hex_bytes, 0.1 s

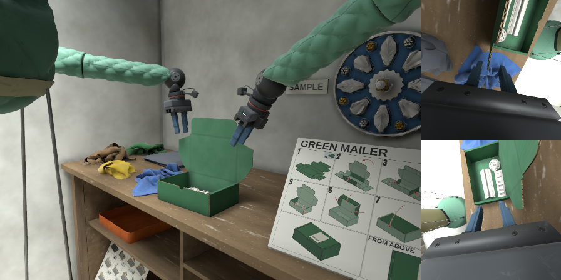R 88 141 901, -40 85 33, 63 0 78, 36. L -116 138 1160, 13 98 -11, -64 0 -77, 36. Base. Camera 379, 0 15 99, 100 -1 0

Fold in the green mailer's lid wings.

7EB909810818871810AC07F87F9806800800800AB5800800800
